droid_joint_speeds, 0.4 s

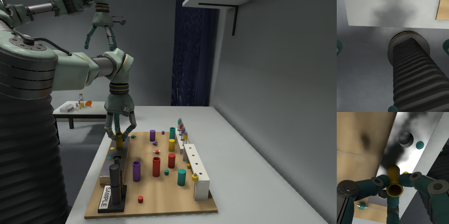R joints 14 73 -25 120 106 -109 -68, 335 -421 91, -2 2 -100, -75 67 3, 16, tips 0 -14 146, 15 9 146, -15 9 146. L joints 106 10 -85 92 -114 119 -46, 452 -25 360, 0 0 -100, 0 -100 0, 142, tips 0 82 147, 71 -41 147, -71 -41 147. Torso joints 480. Base. Camera 76 -1011 400, 58 74 -33, 79 -61 4

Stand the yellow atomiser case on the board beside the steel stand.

[-0.04, -0.03, 0.00, -0.03, -0.07, 0.04, -0.04, 0.99, 0.000, 0.000, 0.000, 0.000, 0.000, 0.000, 0.000, 0.000, 0.000, 0.00, 0.00, 0.00, 0.00, 0.00, 0.00, 0.00, 0.00, 0.000, 0.000, 0.000, 0.000, 0.000, 0.000, 0.000, 0.000, 0.000, 0.000, 0.000, 0.000, 0.000]
